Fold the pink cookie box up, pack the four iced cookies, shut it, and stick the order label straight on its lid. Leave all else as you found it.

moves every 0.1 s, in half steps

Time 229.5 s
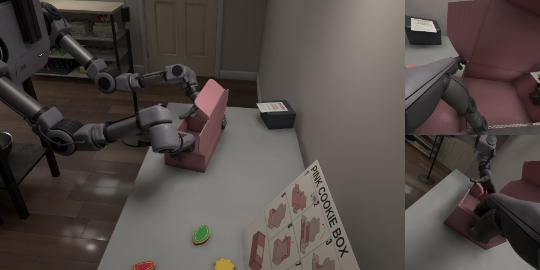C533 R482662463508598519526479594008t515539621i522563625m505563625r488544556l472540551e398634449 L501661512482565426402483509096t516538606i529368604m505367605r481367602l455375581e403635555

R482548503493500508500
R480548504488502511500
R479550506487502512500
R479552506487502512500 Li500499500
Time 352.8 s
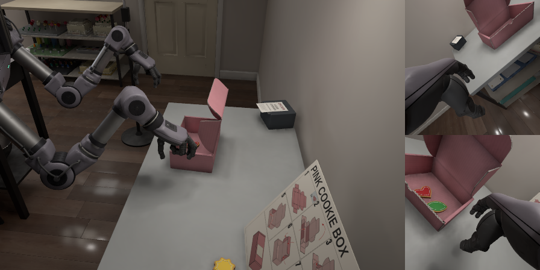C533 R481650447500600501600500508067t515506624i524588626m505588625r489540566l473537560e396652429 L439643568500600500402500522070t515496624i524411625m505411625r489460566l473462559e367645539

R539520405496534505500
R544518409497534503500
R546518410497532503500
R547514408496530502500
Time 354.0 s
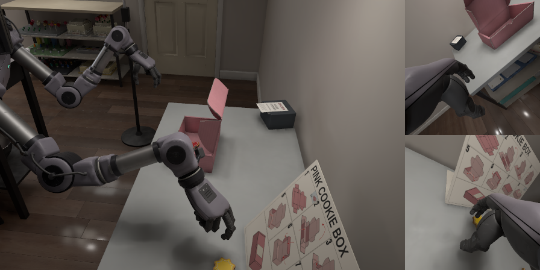C533 R509657384497600501581503441067t515506624i524588626m505588625r489540566l473537560e412630406 L439643567500600500402500522070t515496624i524411625m505411625r489460566l473462559e366645539

R535508404497526495500
R530508425498520496500
R522508450498514496500
R511506478497508497500
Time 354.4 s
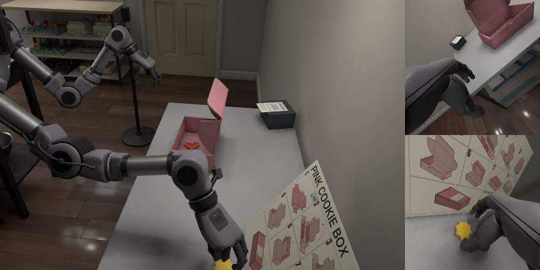C533 R515659368499600501571501429067t515506624i524588626m505588625r489540566l473537560e420620407 L440643567500600500402500522070t515496624i524411625m505411625r489460566l473462559e366645539

hold
hold
R502500501
hold
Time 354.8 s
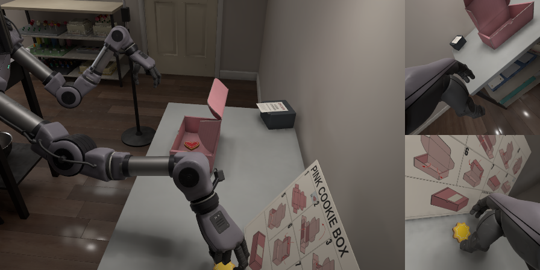C533 R516659366500600500569500428067t515506624i524588626m505588625r489540566l473537560e421619408 L439643567500600500402500522070t515496624i524411625m505411625r489460566l473462559e367645539

hold
R496520499
R493540496
R494550498
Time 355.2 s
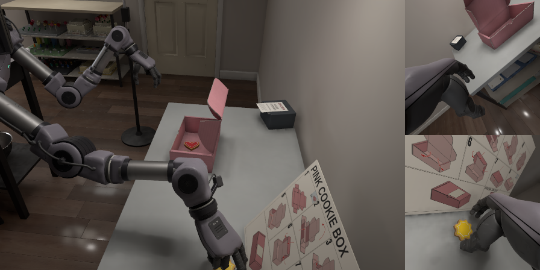C533 R515664366500600500569500428067t515506624i524588626m505588625r489540566l473537560e420620408 L440643567500600500402500522070t515496624i524411625m505411625r489460566l473462559e367645539

R498544499
R502530501
R502516501
hold
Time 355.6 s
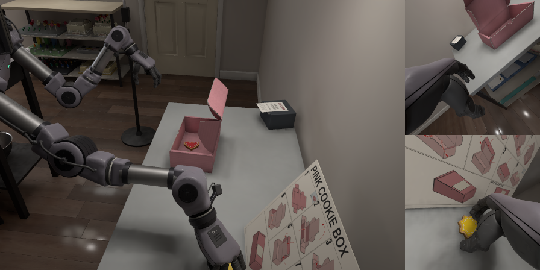C533 R515671366500600500569500428067t515506624i524588626m505588625r489540566l473537560e420621409 L439643568500600500402500522070t515496624i524411625m505411625r489460566l473462559e367645539

hold
Rt500503500i500499500m500498500
Rt500506500i500495500m500495500
Rt500509500i499492500m500492500
Rt500511500i499490500m500490500
Rt500502500i500499500m500499500
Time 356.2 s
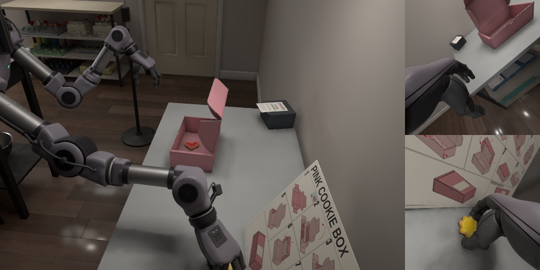C533 R515671366500600500569500428053t515513624i524581626m505580625r489540566l473537560e420621409 L440643567500600500402500522070t515496624i524411625m505411625r489460566l473462559e367645539

Rt500505500i500499500m500499500r500500498l500500498
Rr500500497
Rt501506500i500496500m500498500l500500497
Rt501506500i500495500m500498500r500500497
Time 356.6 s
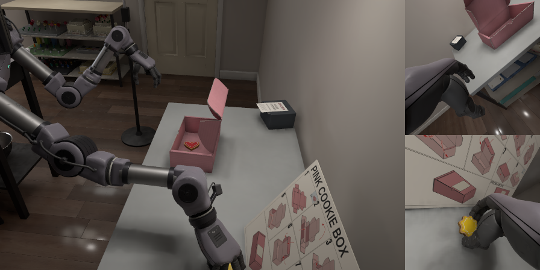C533 R515671366500600500569500428052t515514625i524581626m505579625r489540563l473537557e420621409 L440643567500600500402500522070t515496624i524411625m505411625r489460566l473462559e367645539

Rm500497500r500500497l500500498
Rt501507499l500500498
Ri500495499r500501498l500500498
R500494500r500501498l500501498
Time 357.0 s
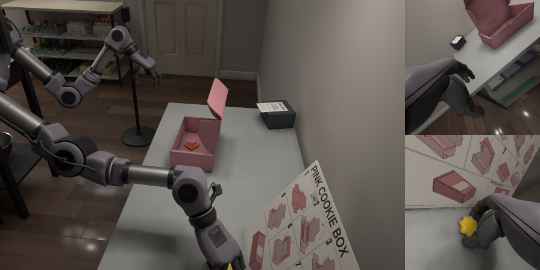C533 R515670366500600500569500428051t515514624i524581625m505579625r489541560l473537555e420621409 L439643567500600500402500522070t515496624i524411625m505411625r489460566l473462559e367645539

R500482500
R501462498
R499448504500498500500r500501499l500501499
R492454528498494496500
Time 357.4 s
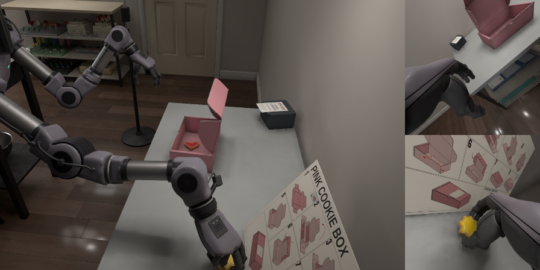C533 R515663366500600499570499428051t515514624i524581625m505579625r488541558l473539554e419621407 L440643567500600500402500522070t515496624i524411625m505411625r489460566l473462559e367645539

R484470555497488495500
R471484580497484495500
R462486594497482495500
R456490591495482496500
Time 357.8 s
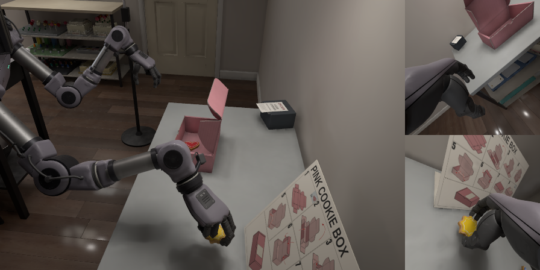C533 R509657384506600496578493438051t515514624i524581625m505579625r488542558l473539553e409633404 L439643568500600500402500522070t515496624i524411625m505411625r489460566l473462559e367645539

R452492590496482499500
R446492591497484500500
R443492591500484500500
R439492590500484500500
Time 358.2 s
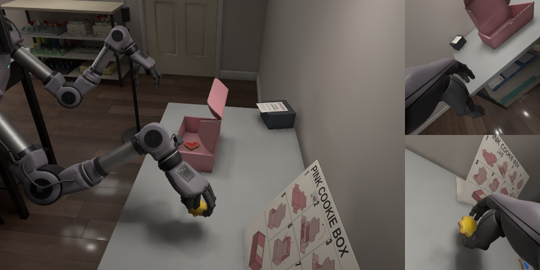C533 R498656401508600494584490447051t515514624i524581625m505579625r488542558l473539553e399643406 L440643567500600500402500522070t515496624i524411625m505411625r489460566l473462559e367645539

R440492583499488502500
R441488578499490502500
R441484578500492500500
R438482581502494501500
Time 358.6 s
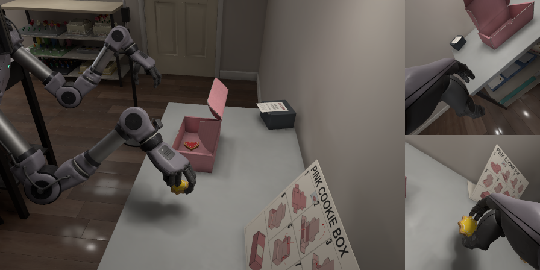C533 R483652420509599494588489454051t515514624i524581625m505579625r488542558l473539553e392651415 L440643567500600500402500522070t515496624i524411625m505411625r489460566l473462559e367645539

R440482583
R448480582503500503500
R461480577505500504500
R476480574506500505500
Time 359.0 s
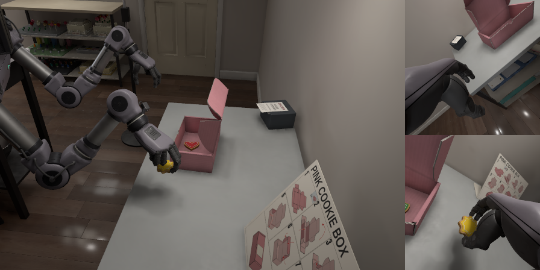C533 R473648437507600496589492454051t515514624i524581625m505579625r488542558l473539553e389656435 L439643568500600500402500522070t515496624i524411625m505411625r489460566l473462559e367645539

R489484572506498505500
R500486571503496505500
R510488569500494506500
R524490573502490504500
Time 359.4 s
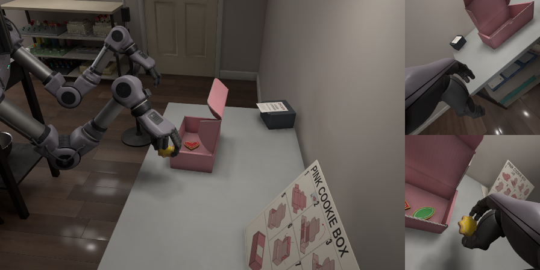C533 R473645453504600498590496458051t515514624i524581625m505579625r488542558l473539553e390653454 L439643567500600500402500522070t515496624i524411625m505411625r489460566l473462559e367645539

R539492578502486504500
R550496580500482503500
R560500580500478503500
R568508574500476503500
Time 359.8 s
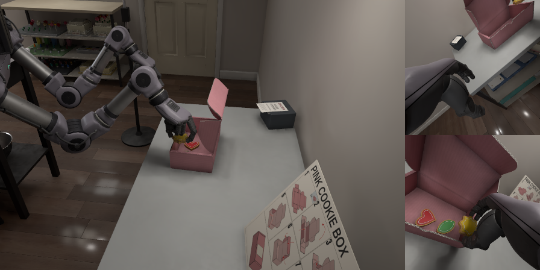C533 R484645471501600499596499471051t515514624i524581625m505579625r488542558l473539553e396645467 L439643568500600500402500522070t515496624i524411625m505411625r489460566l473462559e367645539

R572514564500478500500
R572520557503480500500
R566528549504480501500
R542542528503488500500
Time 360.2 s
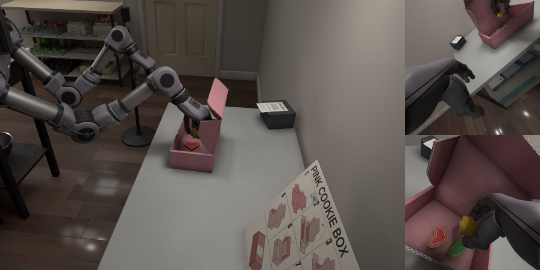C533 R499650483499600500599501486051t515514624i524581625m505579625r488542558l473539553e404637469 L440643568500600500402500522070t515496624i524411625m505411625r489460566l473462559e367645539

R513554506
R500562497
R498560496
R501556498
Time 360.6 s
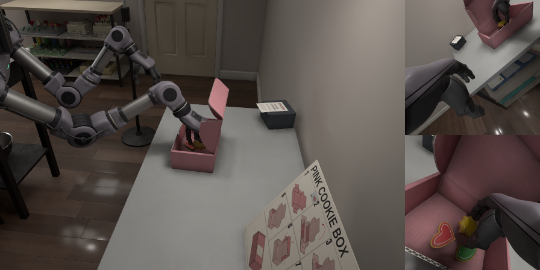C533 R499662483500600500599500486051t515514624i524581625m505578625r488542558l473539553e401640468 L439643567500600500402500522070t515496624i524411625m505411625r489460566l473462559e367645539

R501556498
R500540500
R500520500t500505500i500497500
R497516500t500502500i500499500m500499500
